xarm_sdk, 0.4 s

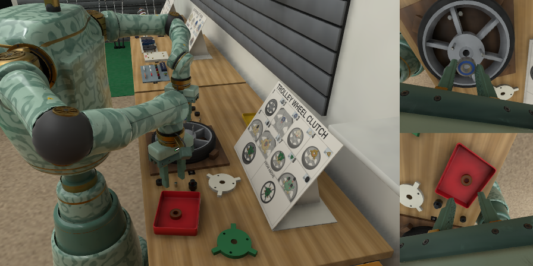R 387 -229 129, 0 0 -100, -71 -70 0, 42. L 375 122 128, 0 0 -100, 96 -26 0, 34. Base. Camera 504 -908 679, -6 86 -51, 100 6 -1
right.set_servo_cartesian([386.7, -228.6, 128.9, 179.9, 0.2, -45.4])
right.set_gripper_position(323)
left.set_servo_cartesian([375.5, 122.4, 127.5, 179.8, 0.2, 74.7])
left.set_gripper_position(260)
base.move(0.0, 0.0, 0.0)

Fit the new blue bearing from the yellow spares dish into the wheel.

right.set_servo_cartesian([413.8, -198.4, 118.3, 180.0, 0.2, -44.0])
right.set_gripper_position(476)
left.set_servo_cartesian([375.5, 123.1, 110.1, 179.8, 0.2, 74.7])
left.set_gripper_position(183)
